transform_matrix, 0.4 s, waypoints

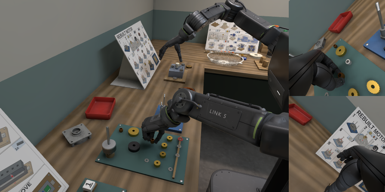R 554 -122 161, 0 0 -100, 100 0 0, 81, tips 13 -10 103, 18 89 104, 3 90 105, -11 90 102, -24 88 86. L 531 313 33, 1 0 -100, -100 7 -1, 4, tips 13 -27 104, 13 -51 105, 6 -37 57, -9 -34 51, -18 -34 46. Base. Camera 433 777 482, 23 -83 -51, -96 -28 2
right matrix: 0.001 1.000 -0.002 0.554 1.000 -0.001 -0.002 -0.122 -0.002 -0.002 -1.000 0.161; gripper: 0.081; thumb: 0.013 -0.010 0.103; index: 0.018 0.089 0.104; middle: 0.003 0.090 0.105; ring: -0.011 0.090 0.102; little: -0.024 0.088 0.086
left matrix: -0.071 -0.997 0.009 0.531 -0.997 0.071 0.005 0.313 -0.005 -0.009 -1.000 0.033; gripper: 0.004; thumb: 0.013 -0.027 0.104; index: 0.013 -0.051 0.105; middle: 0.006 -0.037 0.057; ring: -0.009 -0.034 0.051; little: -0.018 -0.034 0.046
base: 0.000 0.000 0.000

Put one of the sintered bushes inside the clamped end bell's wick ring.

right matrix: 0.001 1.000 -0.003 0.554 1.000 -0.001 -0.002 -0.122 -0.002 -0.003 -1.000 0.161
left matrix: -0.072 -0.997 0.009 0.517 -0.997 0.072 0.005 0.231 -0.006 -0.009 -1.000 0.097; gripper: 0.000; thumb: 0.013 -0.032 0.103; index: 0.013 -0.046 0.104
